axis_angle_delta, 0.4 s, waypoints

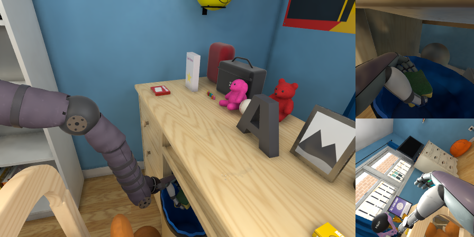R 541 28 995, 55 82 15, 83 -56 1, 114, tips 15 -24 137, 21 109 141, 4 109 141, -13 110 136, -28 111 118. L 456 727 440, 66 20 -73, 14 -98 -14, 71, tips 16 4 140, 21 -81 141, 4 -83 141, -12 -88 136, -28 -77 121. Camera 702 207 1146, -43 76 -49, 86 50 2

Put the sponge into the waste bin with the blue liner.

right position: 0.0 0.0 0.0; rotation: 0.70 -0.72 0.03 0.1
left position: 0.1 0.1 0.0; gripper: 5.6; thumb: -0.1 -0.3 0.0; index: 0.0 0.3 -0.1; middle: 0.0 0.2 -0.1; ring: 0.0 0.1 0.0; little: 0.0 -0.1 0.0
